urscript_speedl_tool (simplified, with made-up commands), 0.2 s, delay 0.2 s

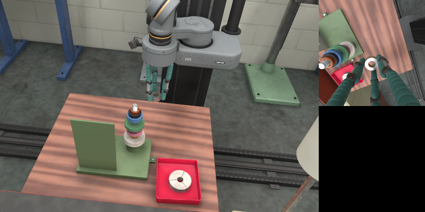R 32 587 703, 1 100 0, -23 1 97, 36. Base. Camera 1499, 5 67 74, 100 -8 0

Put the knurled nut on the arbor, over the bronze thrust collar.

speedl(in_tool([0.140, -0.091, -0.115, 0.02, 0.00, -0.40]), a=5)
rq_move(198)
set_base([0.000, 0.000, 0.00])
